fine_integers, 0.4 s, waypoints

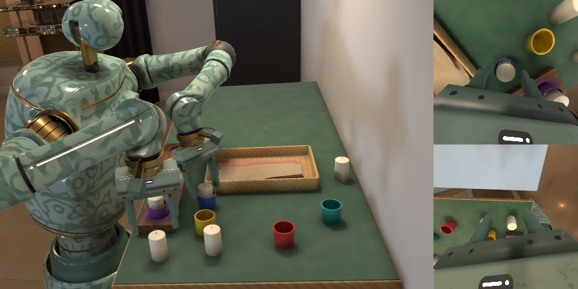R 429 -385 967, -1 -1 -100, -91 -42 1, 64. L 440 -85 864, 21 -15 -97, -60 -80 0, 64. Base. Camera 743 -1031 1467, -24 87 -44, 97 23 -8
42943,-38532,96683,26362,-16849,-63,6448,43959,-8462,86359,28810,-9616,3795,6380,0,0,0

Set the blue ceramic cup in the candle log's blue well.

42943,-38537,96683,26361,-16848,-62,6448,44334,-8469,83760,29371,-11162,-31,6380,1,-16,0
